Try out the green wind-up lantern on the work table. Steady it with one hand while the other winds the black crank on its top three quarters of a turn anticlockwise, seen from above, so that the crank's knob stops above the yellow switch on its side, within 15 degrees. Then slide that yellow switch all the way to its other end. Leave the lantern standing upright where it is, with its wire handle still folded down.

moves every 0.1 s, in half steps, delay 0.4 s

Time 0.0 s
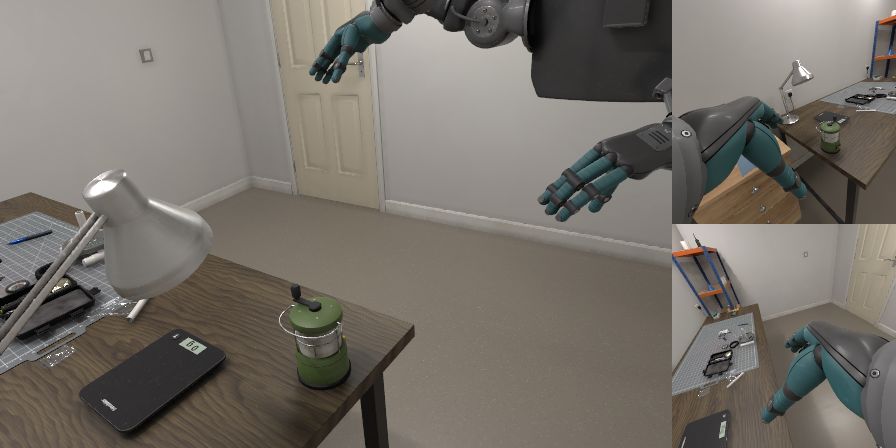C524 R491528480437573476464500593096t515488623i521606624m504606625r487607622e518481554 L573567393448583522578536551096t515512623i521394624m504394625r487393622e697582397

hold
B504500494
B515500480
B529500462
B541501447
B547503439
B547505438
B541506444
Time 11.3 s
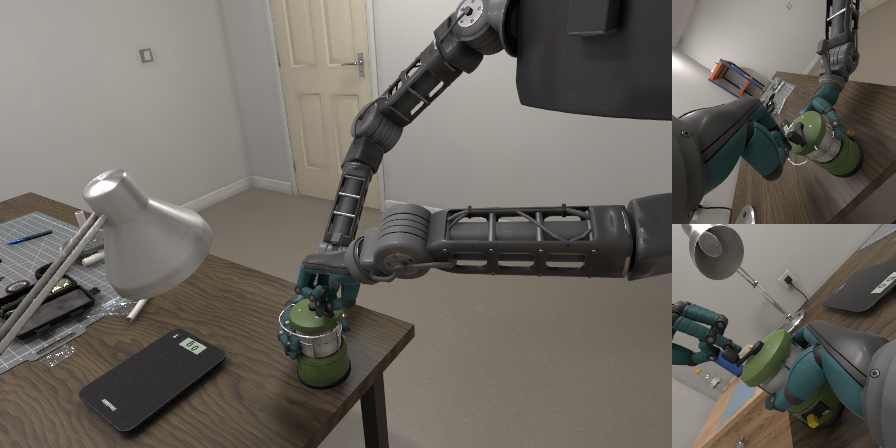C524 R480627412538518409408500461074t515502624i521592625m504590625r488597622e517568529 L486605403461592502562527426000t521456581i518454624m506456574r490460566e602559356

L494500549i500501500
L487498537i499497501
R500500500 L489498524
hold
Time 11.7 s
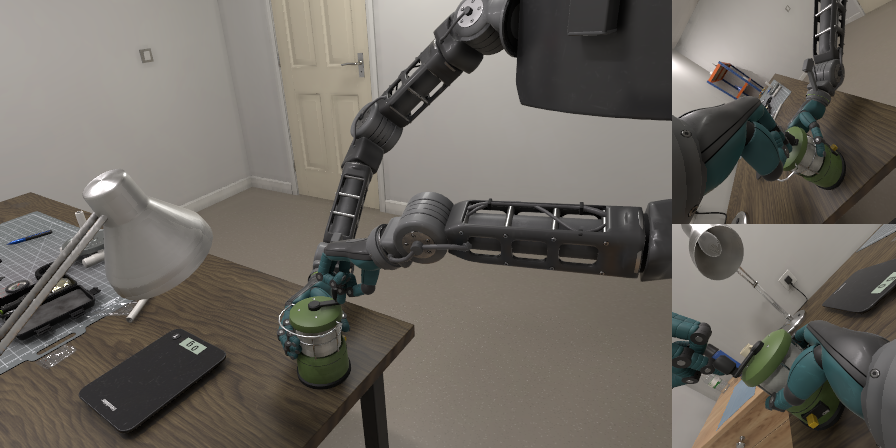C524 R480627412538518409408500461074t515502624i521592625m504590625r488597622e517568529 L490606413461592502562527426000t521457580i518456623m506456574r490460566e604561356

L498500503i500499500
hold
hold
hold
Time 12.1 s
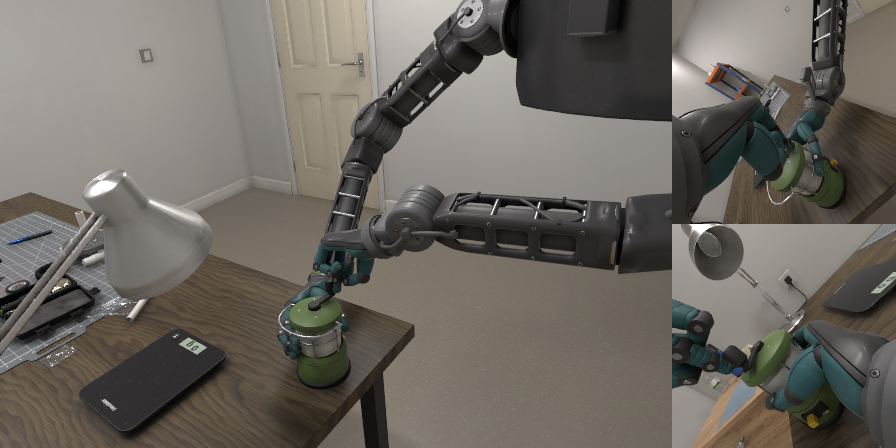C524 R480627412538518409408500461074t515502624i521592625m504590625r488597622e517568529 L488605417462592502562527426000t521456581i518454624m506456574r490460566e601561359

Li499498501
L503500499
L513502502
L528504505496502502500i500499500
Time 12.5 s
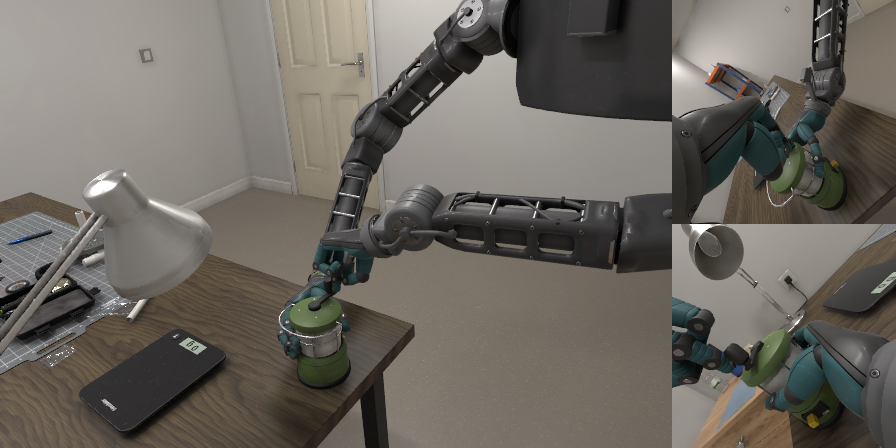C524 R480627412538518409408500461074t515502624i521592625m504590625r488597622e517568529 L488606418461592502562527426000t521456581i518454623m506456574r490460566e601561359

L537512510487506508500
L536520515476510515500
Rt501539495m501489499r500494500 L532528521472514517500i500502500
L524532521471514519500
L518538520471514519500
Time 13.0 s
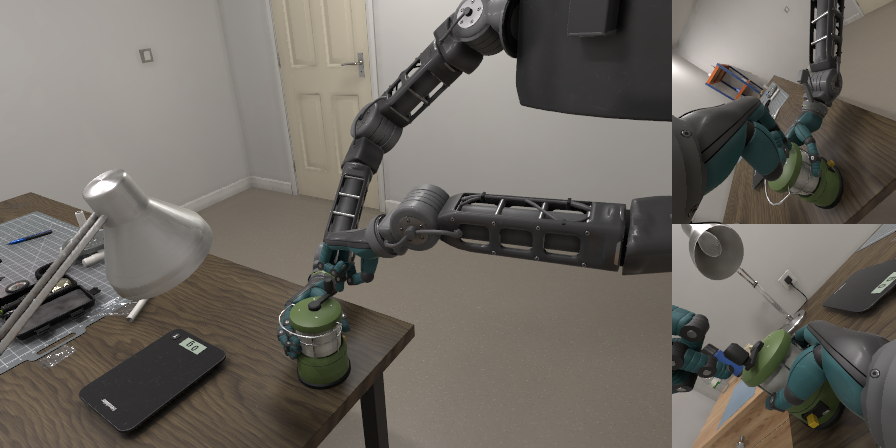C524 R480627412538518409408500461074t515502624i521592625m504590625r488597622e517568529 L492606418460592500561527425000t521456581i517452624m506456574r490460566e604562357

L515540520471514519500i500499500
Rr500492501 L511542519469514520500
L507542519469514520500
L503544517469514518500i500501500
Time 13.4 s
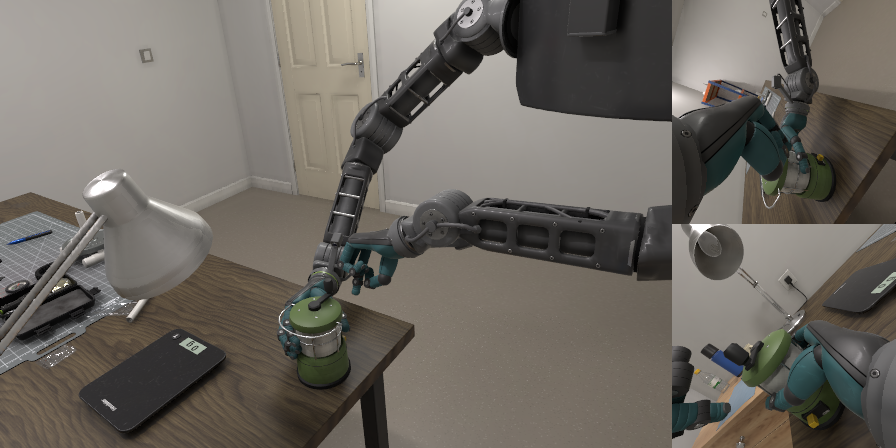C524 R480627412538518409408500461074t515502624i521592625m504590625r488598621e517568529 L497612421448584486551517416000t521456581i517453624m506456574r490460566e608567358

L503544514469514518500
L502544511469514520500i500501500
L501546510471514519500i500499500
L496544507471514519500
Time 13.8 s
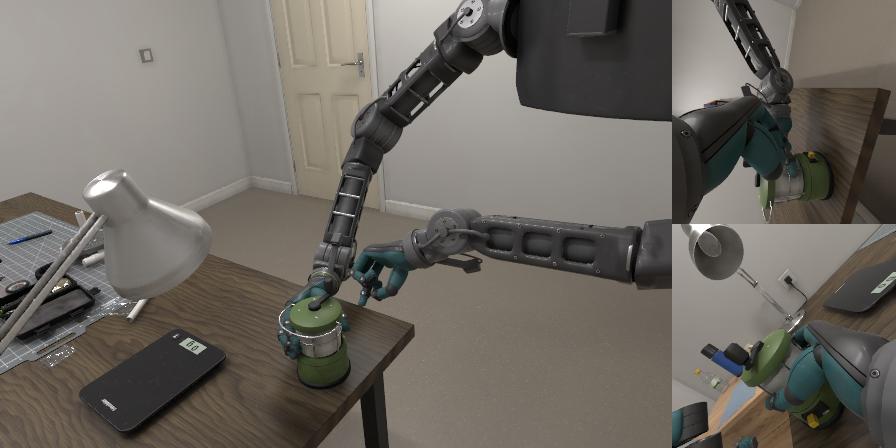C524 R480627412538518409408500461074t515502624i521592625m504590625r487597621e517568529 L499620425435572474540504408000t521456581i517452624m506456574r490460566e610572362

L496540502473512518500
L499532502479510513500
L498520499487506508500i500498501
hold
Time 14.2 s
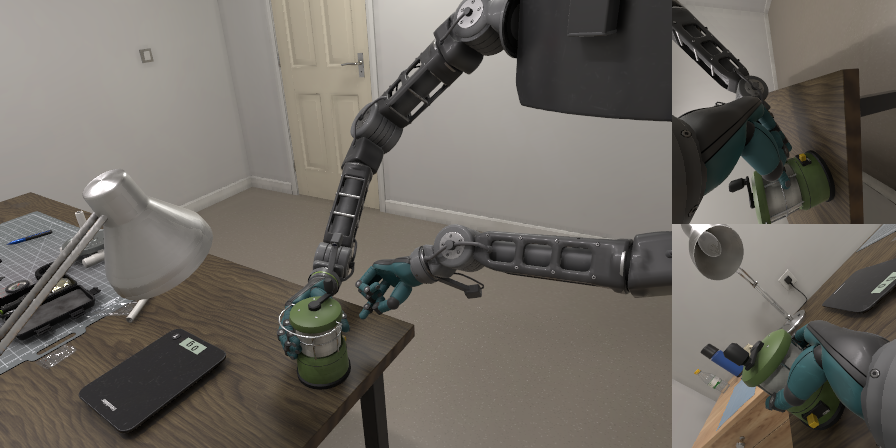C524 R480627412538518409408500461074t515502624i521592625m504590625r487597621e517568529 L498630427422553467530485406000t521456581i518454624m506456574r490460566e612577368

L501504498
Rt502539495i499477499
hold
L498500499
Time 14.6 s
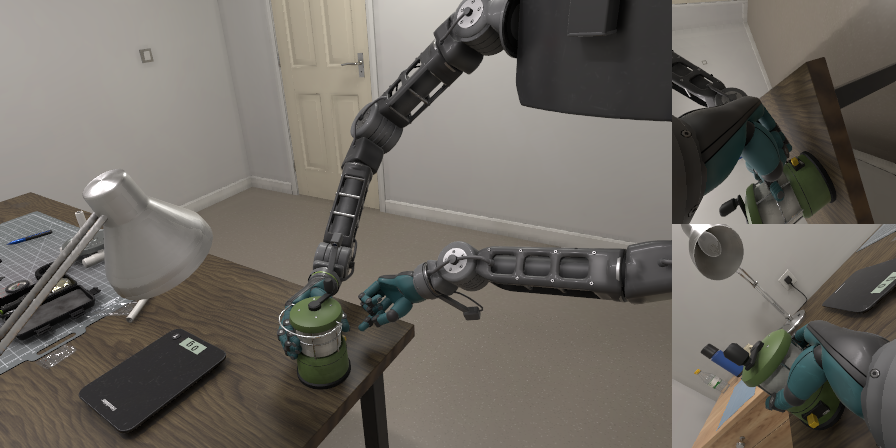C524 R480627412538518409408500461074t515502624i521592625m504590625r487597621e517568529 L498635427417544465527477406000t521456581i518453624m506456574r490460566e613579371

L493502493
L484502484
L478504475
L475504473
L478506478
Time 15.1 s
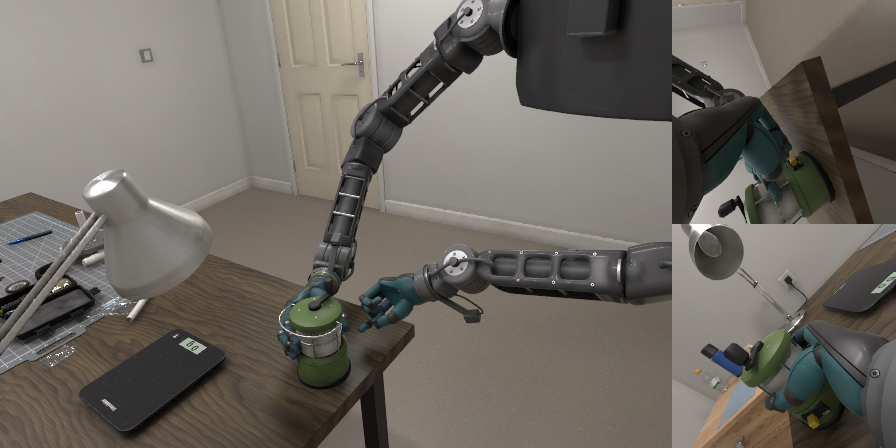C524 R480627412538518409408500461074t515501624i521591625m504590625r487597621e517568529 L497635426417544465527477406000t521456581i518452625m506456574r490460566e613579371

L483504486
L488502497
L487500505
L485500512
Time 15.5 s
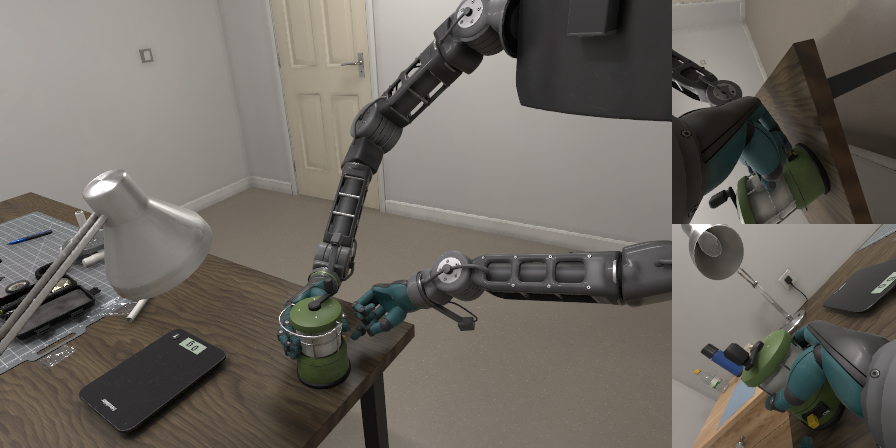C524 R480627412538518409408500461074t515501624i521591625m504590625r487597621e517568529 L492636421417544465527477407000t521456581i518452625m506456574r490460566e609577371

L484500513i499499500
L486500510
L488500507
L492498504
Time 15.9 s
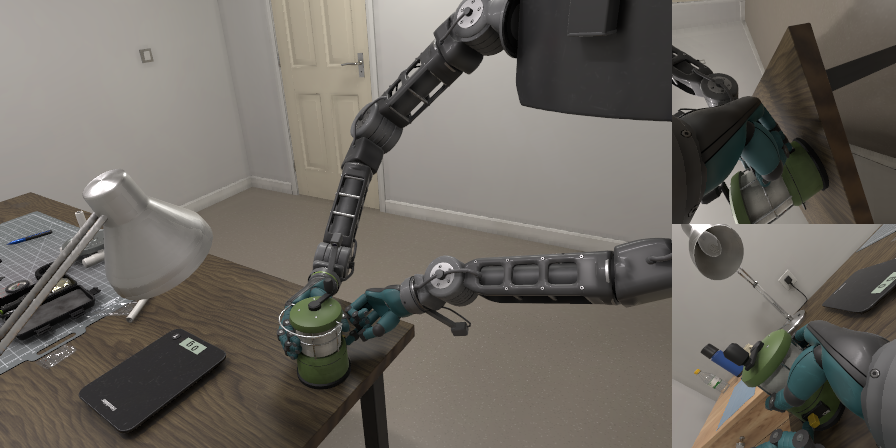C524 R480627412538518409408500461074t515501624i521591625m504590625r487597621e517568529 L490636421417544465527477406000t521456581i518453624m506456574r490460566e607576372

Li499494502
hold
hold
Rt501520500i499489501m500495500r500497500 L505498503i499495502
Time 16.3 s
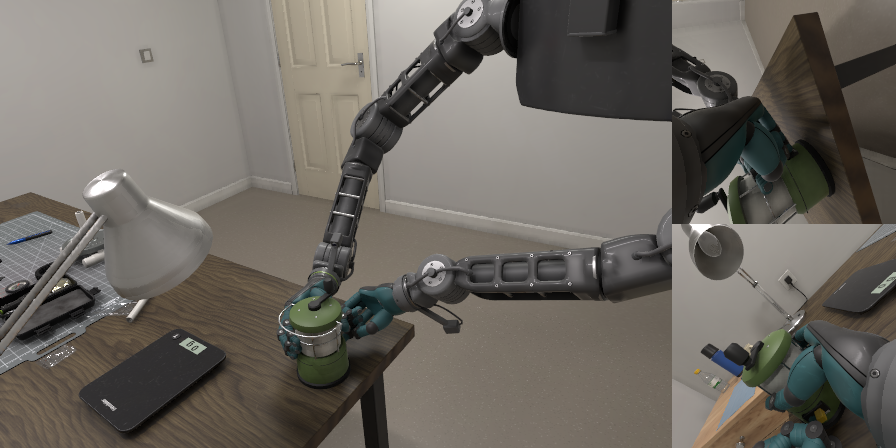C524 R480627412538518409408500461074t515502624i521591625m504590625r487597621e517568529 L488637423417544465527477406000t521457580i518456623m506456574r490460566e605576374

Rt500499500i500499500m500499500r500499500 L514496507
Rt500498500i500502500m500502500r500502500 L528490519i499494502
Rt500496500i500503500m500504500r500504500 L541486528i499494502
Rt500492500i500509500m500511500r500507500 L551482539i499498501
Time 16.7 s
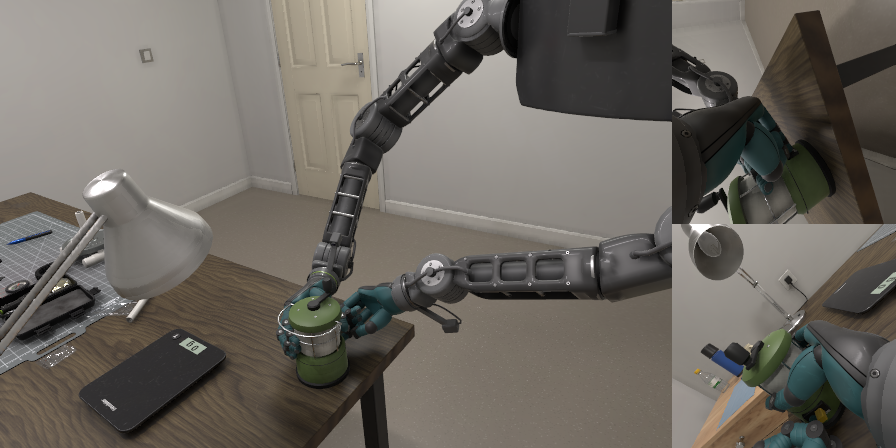C524 R480627413539518409408500461075t515501624i521592625m504590625r487598621e517568529 L488636423417544465527477406000t521456581i518454624m506456574r490460566e605576374

R500500500t500486498i500514498m500515500r500506500 L555480544i500502499
R496500509t500490498r500505500 L551478549
R491498520t500496499i500504500m500505500 L545478547i500502499
R483494539t500501500m500501500 L533482537i500502499
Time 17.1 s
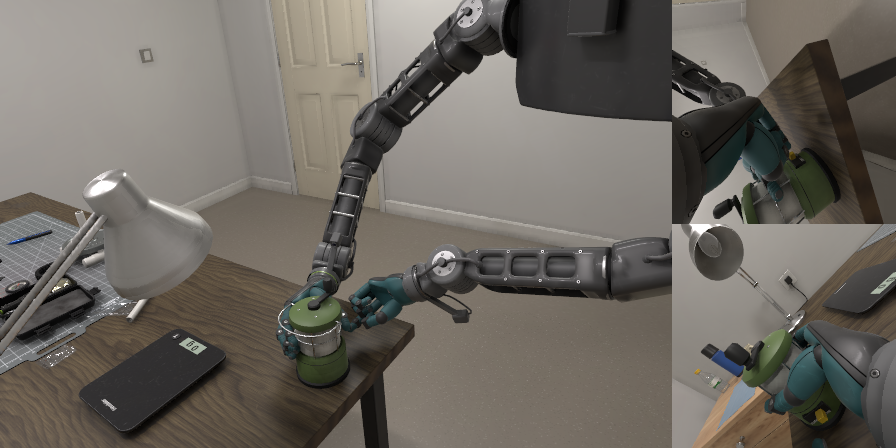C524 R480627412538518409408500461085t515496624i521597625m504595625r487602621e517568529 L496634429417544465527477406000t521456581i517449626m506456574r490460566e611579373

R476490556 L520488523i500503499
R470486569 L509496511
R468484573
R467480574 L500500500
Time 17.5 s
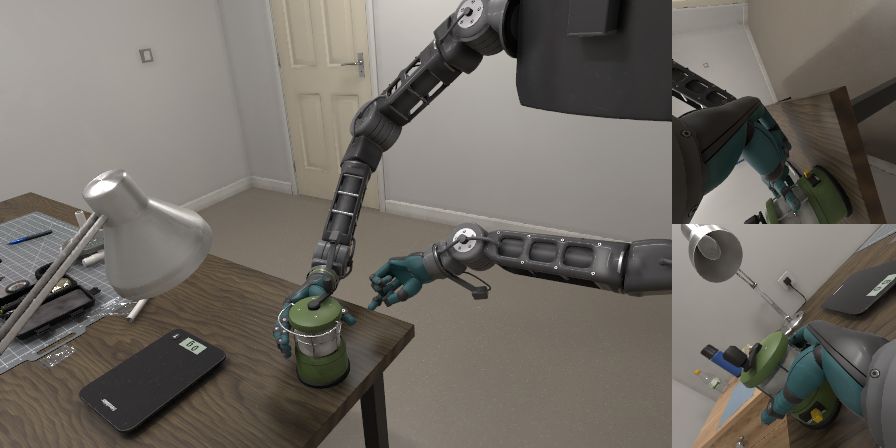C524 R479627417538518409408500461096t515487623i521607624m504606625r487607621e516566532 L505629438417544465527477406000t521456581i517452624m506456574r490460566e617583374

R470478569
R478480555 Li500499500
R487486534
R494492516 Li500500501
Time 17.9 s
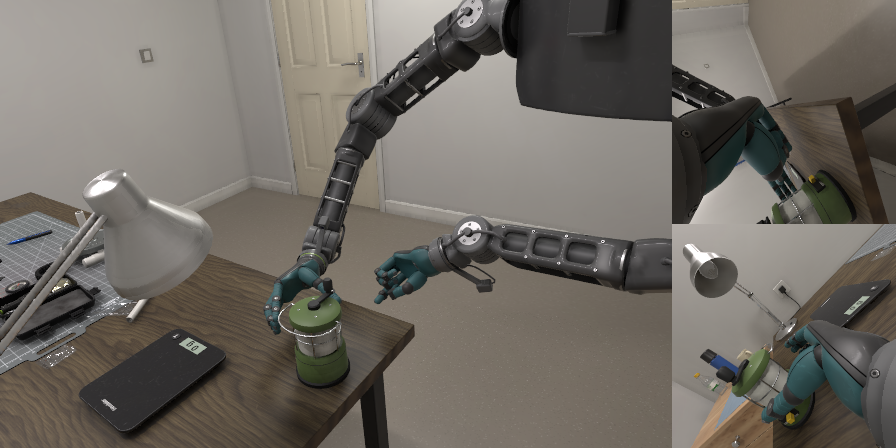C524 R471623433538518409408500461096t515488623i521606624m504606625r487607621e515559540 L506629440417544465527477406000t521456581i518454623m506456574r490460566e617583375

hold
Li500501500
hold
Li500499500
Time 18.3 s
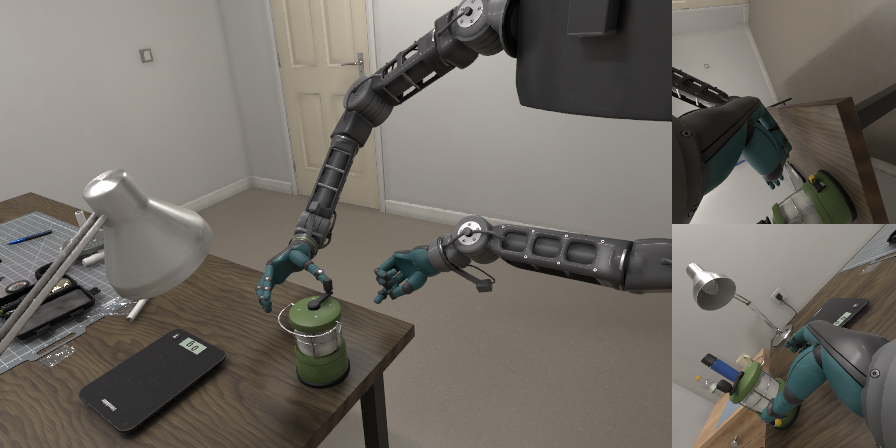C524 R469620440538518409408500461096t515488623i521606624m504606625r487607621e514554544 L506629440417544465527477406000t521456581i518454624m506456574r490460566e617583375

Li500498501
Li500499501
hold
Li499500500
Li500499500
Li500499500
hold
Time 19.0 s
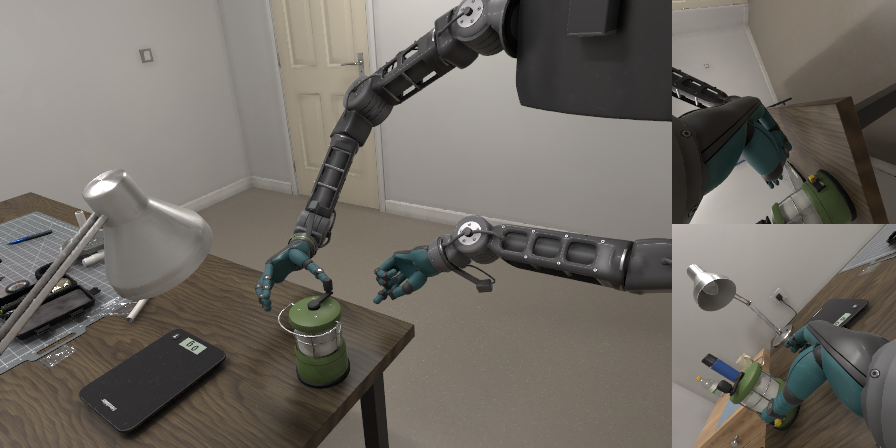C524 R469620440538518409408500461096t515488623i521606624m504606625r487607621e514554544 L506629440417544465527477406000t521456581i518453624m506456574r490460566e617583375

hold
Li500498501
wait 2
Li499499500
hold
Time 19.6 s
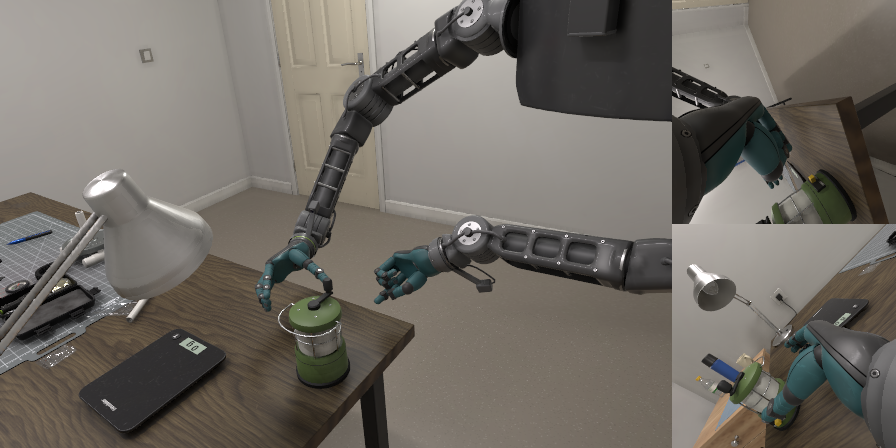C524 R469620440538518409408500461096t515488623i521606624m504606625r487607621e514554544 L506629440417544465527477406000t521456581i518454624m506456574r490460566e617583375

hold
hold
hold
hold
hold
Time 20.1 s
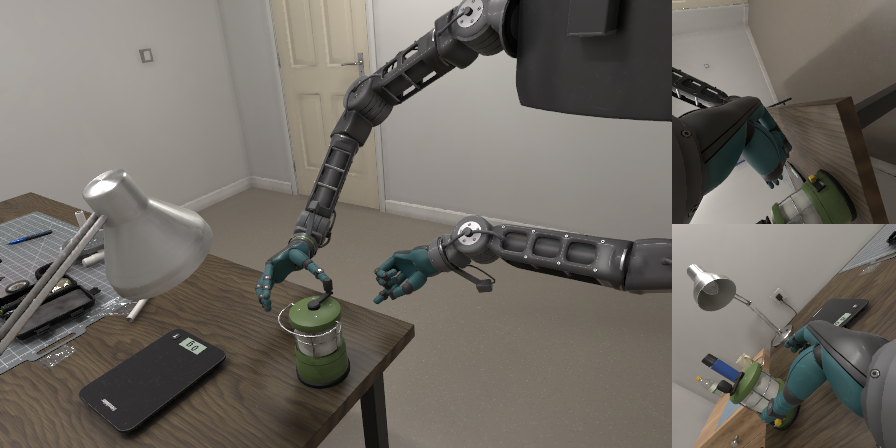C524 R469620440538518409408500461096t515488623i521606624m504606625r487607621e514554544 L506629440417544465527477406000t521456581i518454624m506456574r490460566e617583375

hold
hold
hold
hold
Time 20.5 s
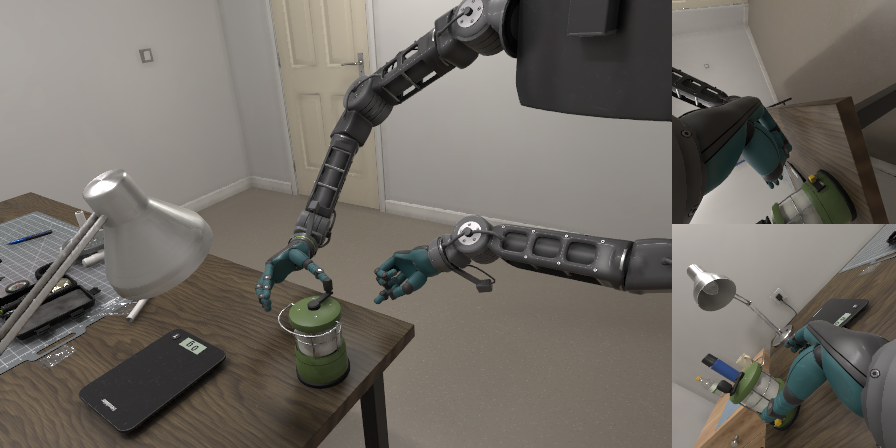C524 R469620440538518409408500461096t515488623i521606624m504606625r487607621e514554544 L506629440417544465527477406000t521456581i518454624m506456574r490460566e617583375

hold
hold
hold
hold
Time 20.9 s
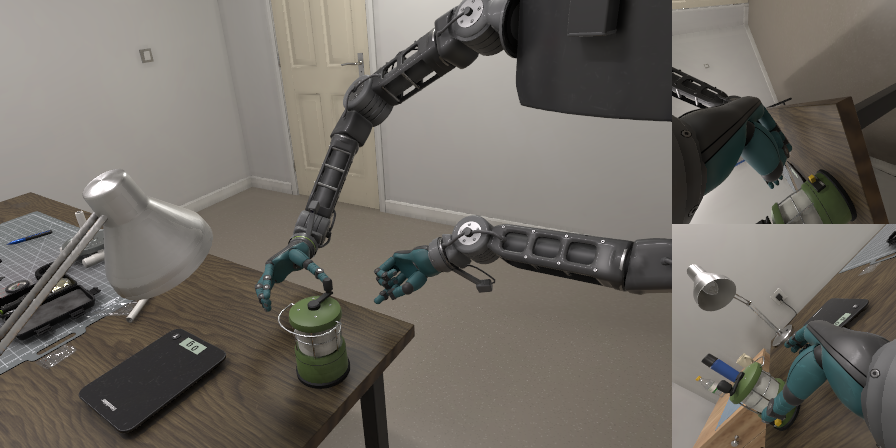C524 R469620440538518409408500461096t515488623i521606624m504606625r487607621e514554544 L506629440417544465527477406000t521456581i518454624m506456574r490460566e617583375

done
